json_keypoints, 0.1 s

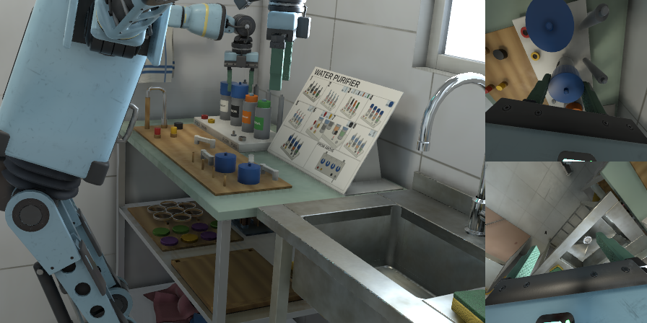R 333 -371 353, 0 0 -100, 42 91 0, 110. L 508 594 156, 2 1 -100, 97 -24 1, 58. Base. Camera -36 -1508 543, 25 93 -28, 97 -24 6
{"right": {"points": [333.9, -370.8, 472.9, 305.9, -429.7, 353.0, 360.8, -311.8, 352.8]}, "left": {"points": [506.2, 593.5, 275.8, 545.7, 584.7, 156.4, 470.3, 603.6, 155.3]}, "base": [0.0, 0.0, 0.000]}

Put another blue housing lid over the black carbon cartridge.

{"right": {"points": [334.3, -370.8, 472.8, 306.2, -429.7, 353.0, 361.1, -311.9, 352.6]}, "left": {"points": [507.9, 591.4, 273.8, 533.9, 570.4, 153.7, 482.9, 614.9, 154.0]}}
